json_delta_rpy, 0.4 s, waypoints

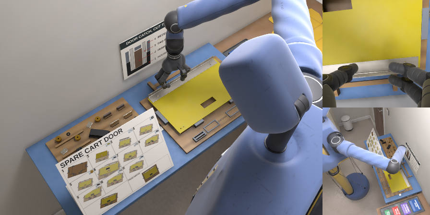R 643 -496 79, 0 -1 -100, 40 92 -1, 65, tips 0 -52 177, 15 34 162, -15 37 165. Base. Camera 17 407 1402, 36 -46 -81, -79 -62 1

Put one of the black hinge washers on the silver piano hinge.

{"arm": {"position": {"x": 8.0, "y": 31.2, "z": -4.0}, "rotation": {"roll": 0.2, "pitch": 0.1, "yaw": 26.2}, "grip": 0.23, "thumb": {"thumb_x": 0.0, "thumb_y": 20.8, "thumb_z": -18.1}, "index": {"index_x": 0.0, "index_y": -10.0, "index_z": -2.0}, "middle": {"middle_x": 0.0, "middle_y": -12.3, "middle_z": -5.6}}}
